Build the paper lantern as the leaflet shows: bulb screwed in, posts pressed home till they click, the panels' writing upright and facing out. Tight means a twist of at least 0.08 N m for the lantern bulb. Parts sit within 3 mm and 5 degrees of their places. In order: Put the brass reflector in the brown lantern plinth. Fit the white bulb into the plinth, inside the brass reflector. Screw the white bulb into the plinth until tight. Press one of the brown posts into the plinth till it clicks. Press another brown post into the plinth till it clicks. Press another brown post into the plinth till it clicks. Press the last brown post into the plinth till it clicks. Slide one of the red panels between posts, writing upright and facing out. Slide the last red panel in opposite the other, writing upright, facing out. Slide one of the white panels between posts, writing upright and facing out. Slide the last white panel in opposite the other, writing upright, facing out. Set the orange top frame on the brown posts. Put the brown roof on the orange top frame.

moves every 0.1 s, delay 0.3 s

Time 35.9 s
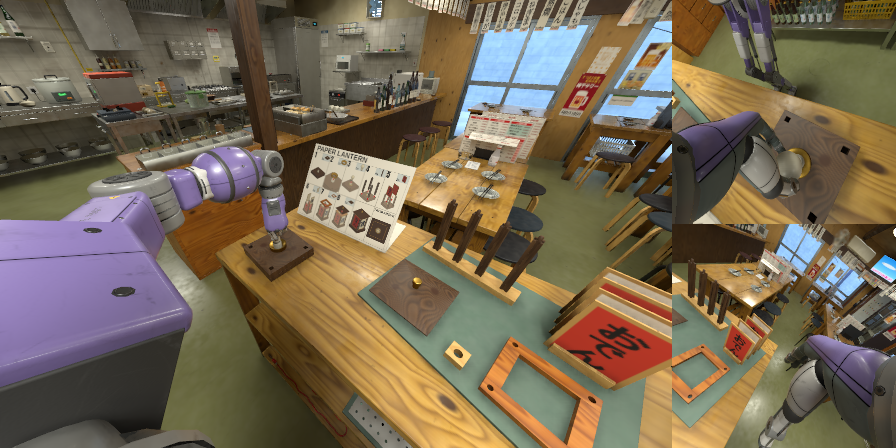C536 R625549237500600500565500576096t515488623i521606624m504606625r487607622e598530150 L452611389492588547483453586023t516481624i515430625m506456563r490458556e424546325 E540537

hold
hold
L500499500t499488498i501510498
L500498500500499501500t500496499i501503499
L500498500500498501500t500501500i500499500
L501499500500494500500t500502500i500499500
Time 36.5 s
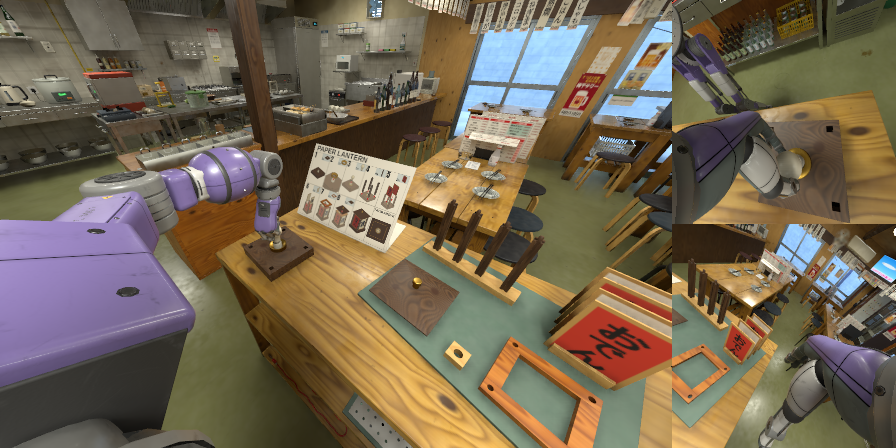C536 R625549237500600500565500576096t515488623i521606624m504606625r487607622e598530150 L451611388511588546519453586024t516481624i515430625m506455562r490457555e422545324 E540537

L502499500501475500500t500502500i500499500e502499501
L504500501501454500500t500502500i500498500
L505500502500444500500t500505500i500493500m500501502r500501502
L505500502500443500500i500491500m500502506r500501505
L504500503500441500500t500502500i500495500m500502507r500501505e506500503
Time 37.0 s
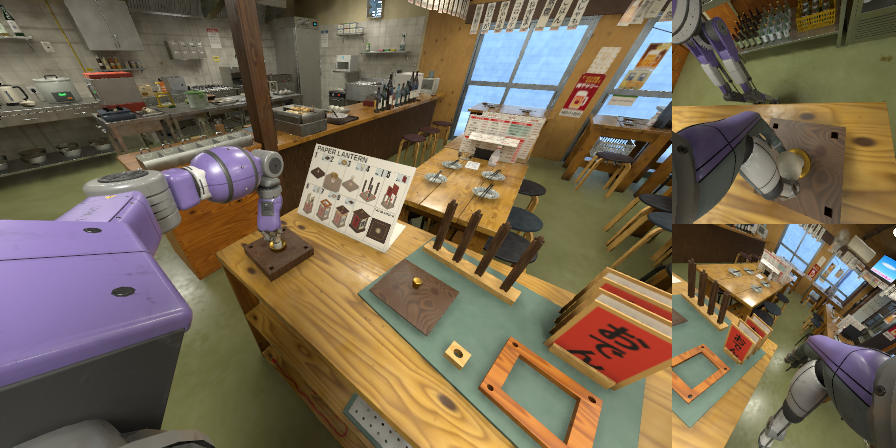C536 R625549237500600500565500576096t515488623i521606624m504606625r487607622e598531150 L451610389498588548497452588028t515483624i515427626m506455562r490457555e423546324 E540537

L503500503500441500500m500501507r500501505e504499502
L502500504500440500500m500500506r500501505
L502500505500441500500r500501504
L501500505500442500500r500501503
L499500505501441500500
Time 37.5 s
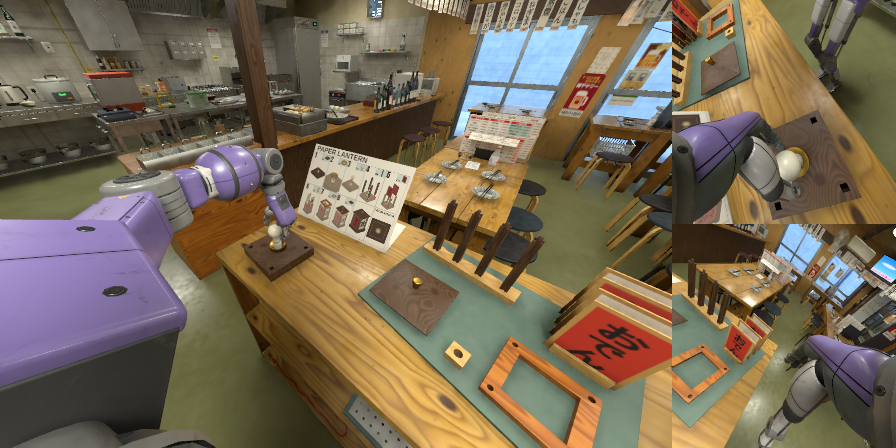C536 R625549237500600500565500576096t515488623i521606624m504606625r487607622e598530150 L452610389458588522422452541034t515487624i515419626m506457571r490458562e427546326 E540537

L498500504501442500500m500500501
L497500504500442500500e493495497
L496500504500441500500
L496499503501442500500
L496500502501441500500
